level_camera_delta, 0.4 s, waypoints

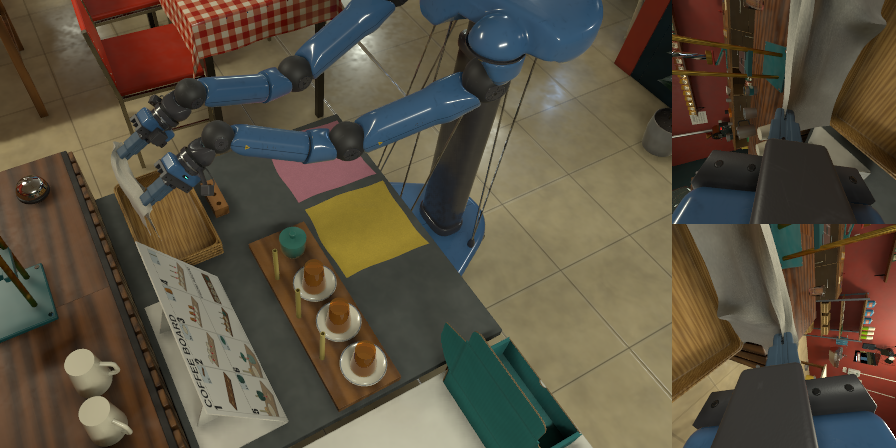R -493 1103 1019, -75 50 -43, -43 -87 -25, 2. L -408 1102 872, -75 50 -44, 43 87 25, 2. Base. Camera 2130, 2 81 59, 100 -3 0

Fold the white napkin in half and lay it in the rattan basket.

R500501500500500500501 L500501500500500500498 B500500500
